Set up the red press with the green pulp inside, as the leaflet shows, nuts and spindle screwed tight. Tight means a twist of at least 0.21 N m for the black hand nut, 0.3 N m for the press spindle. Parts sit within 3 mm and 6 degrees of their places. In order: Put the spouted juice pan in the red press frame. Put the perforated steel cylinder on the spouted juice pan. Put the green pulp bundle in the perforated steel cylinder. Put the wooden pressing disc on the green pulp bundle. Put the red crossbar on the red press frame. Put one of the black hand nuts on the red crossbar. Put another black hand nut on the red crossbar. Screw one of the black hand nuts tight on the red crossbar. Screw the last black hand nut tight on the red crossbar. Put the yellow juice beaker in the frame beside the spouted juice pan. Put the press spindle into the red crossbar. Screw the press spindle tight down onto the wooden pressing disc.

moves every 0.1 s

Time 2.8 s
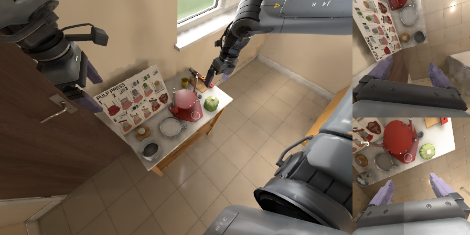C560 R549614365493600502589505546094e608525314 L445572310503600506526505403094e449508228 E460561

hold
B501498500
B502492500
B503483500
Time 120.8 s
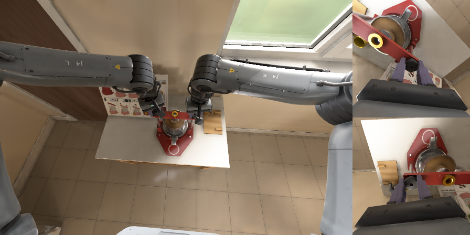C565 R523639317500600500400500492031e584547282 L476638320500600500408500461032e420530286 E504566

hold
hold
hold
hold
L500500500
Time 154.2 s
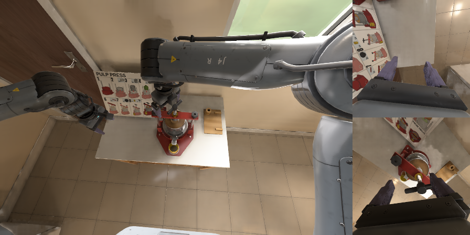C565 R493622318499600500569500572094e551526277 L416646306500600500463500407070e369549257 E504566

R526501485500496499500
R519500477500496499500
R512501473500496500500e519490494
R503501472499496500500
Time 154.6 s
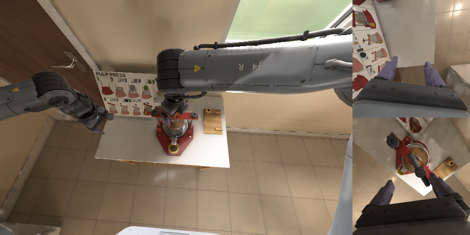C565 R501622308500600500564500577094e562523276 L416646306500600500463500407070e369549257 E504566

R495500473499496500500
R486501476500496500500
R480501481500495500500
R475501489499495500500
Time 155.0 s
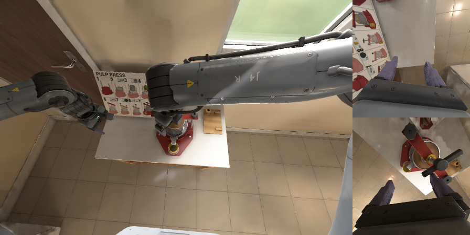C565 R494622299500600501559499581094e560521275 L416646306500600500463500407070e369548258 E504566

R473500498499496500500
R475500507500496500500
R479501514500495501500
R486501521500495501500
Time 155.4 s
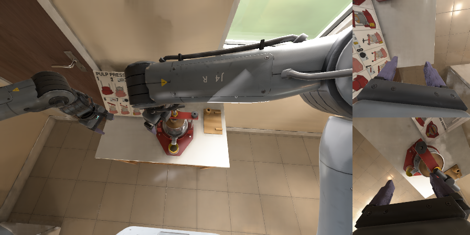C565 R485623303500600500554500584094e550523275 L416646306500600500463500407070e369548258 E504566

R493500525500495500500
R502500526500495500500
R511500525501496501500
R519501521501496500500
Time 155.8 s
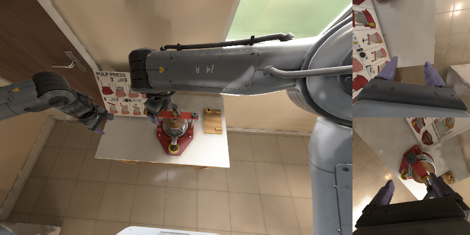C565 R487623313500600500548501588093e547525276 L416646306500600500463500407070e369548258 E504566

R525501515501496500500
R528500506501496500500
R531500498500496500500
R528500489500496500500
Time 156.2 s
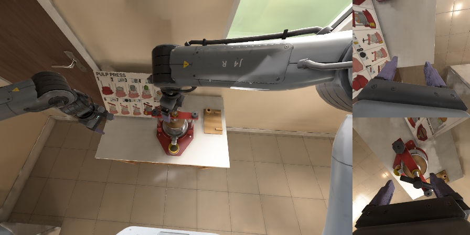C565 R499623315500600500542500591094e556523276 L416645306500600500463500407070e369549257 E504566

R523501482500496499500e522489494
R515501476500496499500
R507501473500496500500
R498501472500495500500
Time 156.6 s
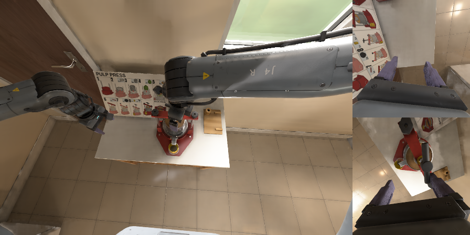C565 R504624304500600501536499593094e564519273 L416646306500600500463500407070e369549257 E504566

R491501474499495500500
R482501479499496500500
R477501486499496500500
R474501495499495500500
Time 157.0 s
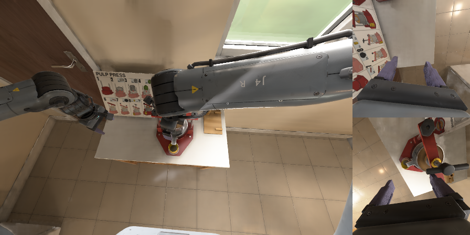C565 R498624297500600500530500595094e561519273 L416646306500600500463500407070e369549258 E504566

R474500503500495501500
R477500512500496501500
R483501519500496500500
R490501524500495500500
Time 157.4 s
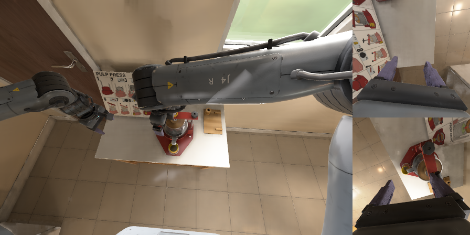C565 R488624303500600500523500597094e551521274 L416646306500600500463500407070e369549258 E504566

R498500527500495501500
R508500526501495501500
R516500524501496500500
R523500519501496500500
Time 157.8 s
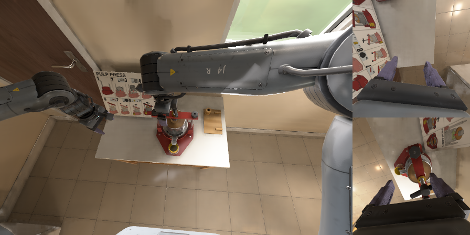C565 R492625313500600499516501599094e550522275 L416646306500600500463500407070e369549258 E504566

R527500512501496500500e516494498
R530501502500496499500
R530501493500496499500
R523501484500496500500
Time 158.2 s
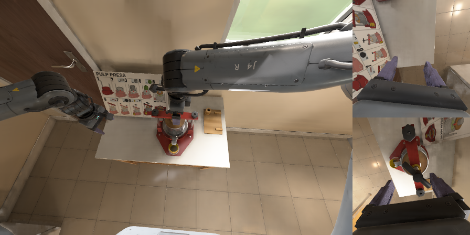C565 R504625313500600500509500600094e559520274 L416646306500600500463500407070e369549257 E504566

R516500480500497500500
R508500486500498500500
hold
R500500499
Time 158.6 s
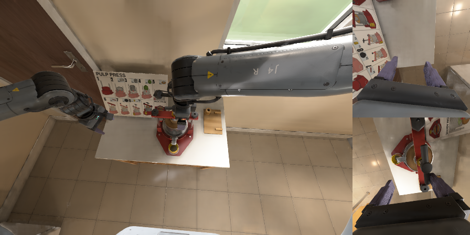C565 R507625308499600500506500600094e565518272 L416646306500600500463500407070e369549257 E504566

R500500499
hold
hold
R499500501500500500466
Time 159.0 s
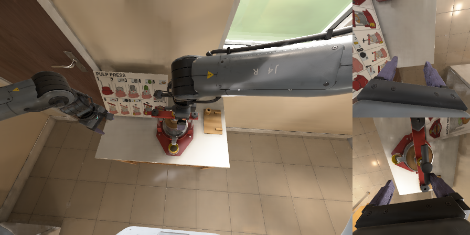C565 R507625308500600500506500600094e565518272 L416646306500600500463500407070e369549257 E504566

R493500510
R486500519
R483500524
R484500522
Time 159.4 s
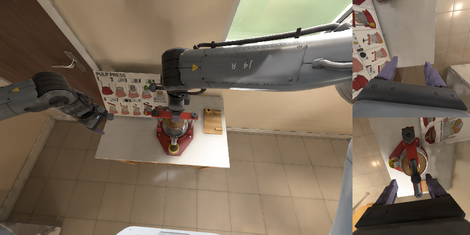C565 R501625316500600500507500600067e558520274 L416646306500600500463500407070e369548258 E504566

R491500513
R497500504
hold
R500500500
hold
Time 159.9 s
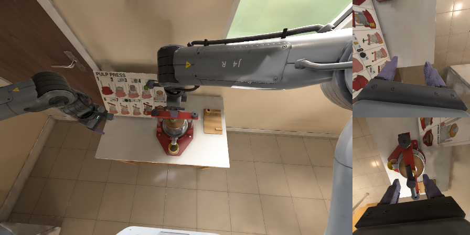C565 R500625318500600500506500600060e555521275 L416646306500600500463500407070e369549258 E504566

hold
hold
R500500500500499499460
R500500500500499499460
R500500500500500500460
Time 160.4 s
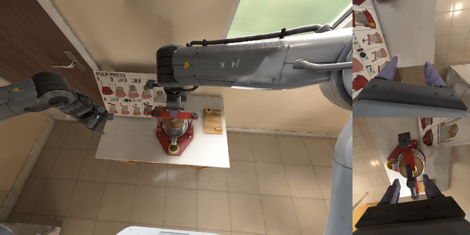C565 R500625318500600500506500600060e554521275 L416646306500600500463500407070e369549258 E504566

hold
hold
R499501500500499500460
R499500500500500500467
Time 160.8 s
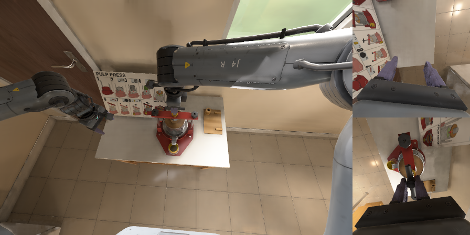C565 R500625318500600500505500600023e554521275 L416646306500600500463500407070e369549258 E504566

R500500500500500500500
hold
hold
R500500500500503500500
R500500500500519500500
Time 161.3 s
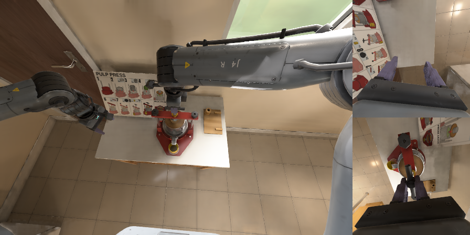C565 R500625318500600500507500600022e554522275 L416646306500600500463500407070e369549258 E504566

R500501500500537500500
R500501500500544500500
R500501500500546500500e507510506
R500501500500546500500
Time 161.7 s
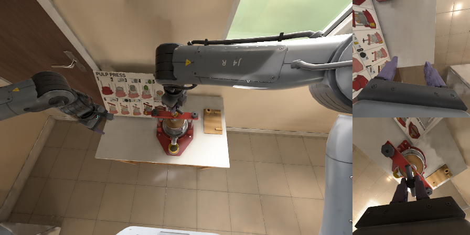C565 R500625318500600500564500576022e557526278 L416646306500600500463500407070e369549258 E504566

R500500500500544500500
R500500500500536500500
R500500500500527500500
R500500500500523500500
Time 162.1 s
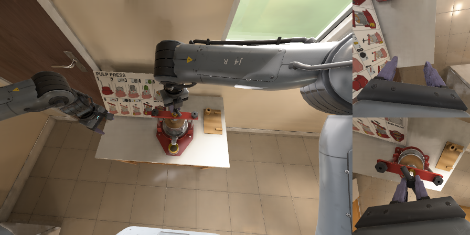C565 R500625318500600500595500532023e559530280 L416646306500600500463500407070e369549258 E504566

R500500500500521500500
R500500500500513500500
hold
R500500500500503500500
hold
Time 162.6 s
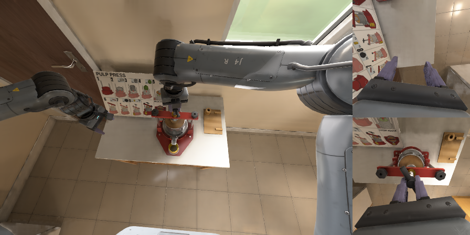C565 R500625318500600500599500515023e560532281 L416646306500600500463500407070e369549258 E504566

hold
R500500500500502500525
hold
hold
hold
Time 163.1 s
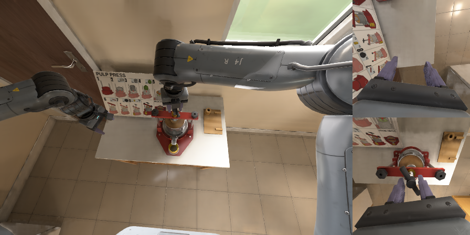C565 R500625318500600500599500514044e560532281 L416646306500600500463500407070e369549258 E504566

hold
hold
R500496500
R500490500
